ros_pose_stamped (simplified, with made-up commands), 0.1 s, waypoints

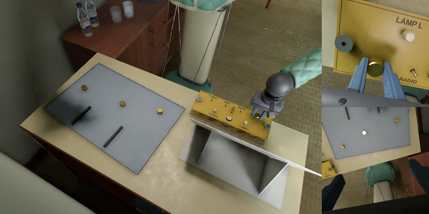R 737 -79 1363, 0 0 -100, 0 -100 0, 110. L 533 564 890, 0 0 -100, 7 -100 0, 25. Camera 1184 457 1660, -49 -30 -82, -53 85 1
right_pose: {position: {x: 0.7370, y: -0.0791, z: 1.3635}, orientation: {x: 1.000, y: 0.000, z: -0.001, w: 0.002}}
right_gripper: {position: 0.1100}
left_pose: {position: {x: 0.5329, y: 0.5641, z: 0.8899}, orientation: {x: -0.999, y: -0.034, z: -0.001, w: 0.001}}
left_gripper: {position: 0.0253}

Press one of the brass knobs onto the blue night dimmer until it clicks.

right_pose: {position: {x: 0.7358, y: -0.0794, z: 1.3646}, orientation: {x: 1.000, y: 0.000, z: 0.000, w: 0.001}}
left_pose: {position: {x: 0.5333, y: 0.5641, z: 0.8908}, orientation: {x: -0.999, y: -0.035, z: 0.000, w: 0.002}}
left_gripper: {position: 0.0005}
